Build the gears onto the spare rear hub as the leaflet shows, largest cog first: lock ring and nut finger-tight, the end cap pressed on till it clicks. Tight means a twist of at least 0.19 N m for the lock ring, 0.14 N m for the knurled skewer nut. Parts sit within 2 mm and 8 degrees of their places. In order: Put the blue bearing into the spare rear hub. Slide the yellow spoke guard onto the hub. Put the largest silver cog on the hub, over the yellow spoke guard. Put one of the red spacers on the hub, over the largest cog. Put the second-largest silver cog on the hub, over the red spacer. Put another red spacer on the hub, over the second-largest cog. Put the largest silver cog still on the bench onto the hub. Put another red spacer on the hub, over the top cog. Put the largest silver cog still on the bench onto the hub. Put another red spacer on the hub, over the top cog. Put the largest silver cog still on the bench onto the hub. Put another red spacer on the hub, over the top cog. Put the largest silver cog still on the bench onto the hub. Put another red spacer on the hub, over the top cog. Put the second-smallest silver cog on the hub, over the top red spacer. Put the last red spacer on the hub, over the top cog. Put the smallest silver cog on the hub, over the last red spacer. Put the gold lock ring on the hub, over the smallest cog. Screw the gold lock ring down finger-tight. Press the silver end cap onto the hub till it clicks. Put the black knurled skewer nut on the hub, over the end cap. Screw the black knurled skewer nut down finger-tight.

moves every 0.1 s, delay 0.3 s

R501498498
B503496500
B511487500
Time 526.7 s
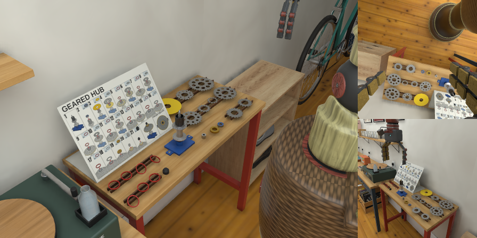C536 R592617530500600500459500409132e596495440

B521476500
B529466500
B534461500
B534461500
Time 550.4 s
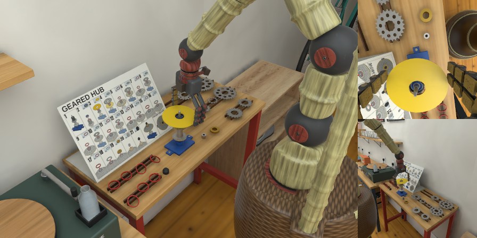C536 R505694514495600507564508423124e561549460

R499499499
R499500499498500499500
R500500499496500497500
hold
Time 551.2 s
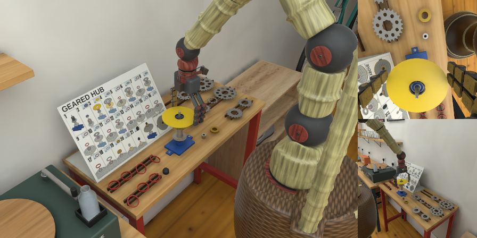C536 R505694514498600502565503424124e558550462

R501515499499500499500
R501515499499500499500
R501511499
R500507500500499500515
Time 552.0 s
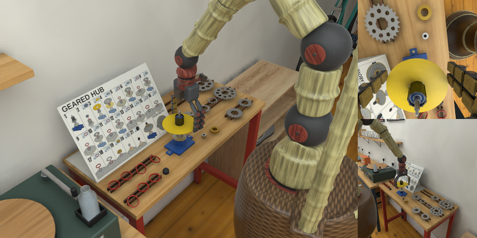C536 R505702514500600500565500424124e554553467

hold
R501497499
R501490499
R501481500
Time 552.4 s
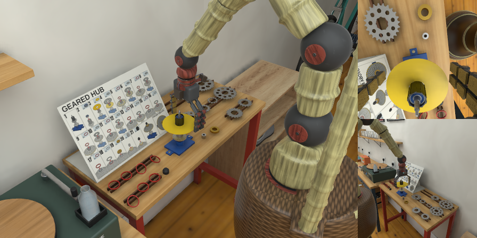C536 R505703514500600501565501424132e554554467

R500468500
R501460500
R502462506
R503471514499501500500
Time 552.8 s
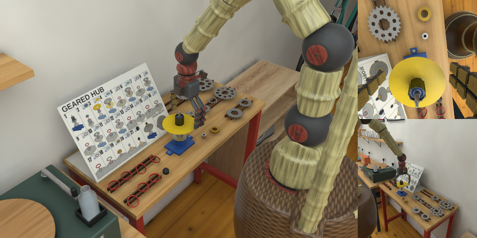C536 R505697514500600501565501424132e556552465

R505488528499502500500
R507503541500502499500
R508513548500503499500
R508514549500503500500
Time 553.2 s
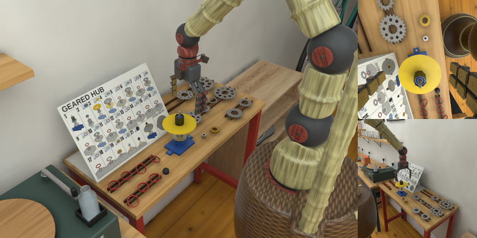C536 R506683518499600500564501423132e562547460

R510514549501502500500
R510514549501502500500
R509514549501503500500
R509515549502503500500
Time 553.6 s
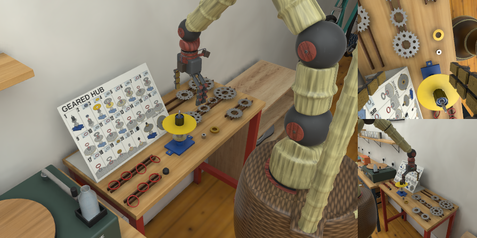C536 R509689539500600499561499421132e558552473

R509515549502503500500
R509514549
R508513549502502500500
R508514549502503500500
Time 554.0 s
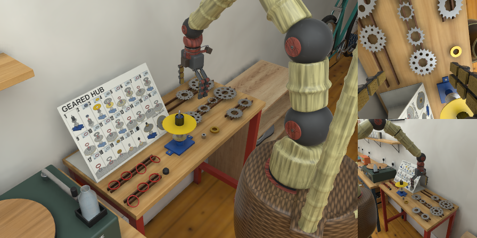C536 R512695560500600499558499419132e555560488

R508514549501503500500
R509515549501503500500
R509515549
R509514548502502500500
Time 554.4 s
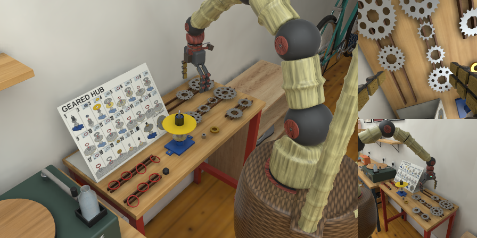C536 R516702582500600499555499417132e553571503

R508514548502503500500
R507515546502503500500
R507520538
R505523527502501501500
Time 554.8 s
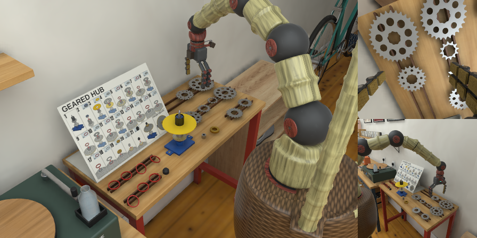C536 R519708604500600499552499415132e553586518

R503521513
R501514504
R500506499
hold
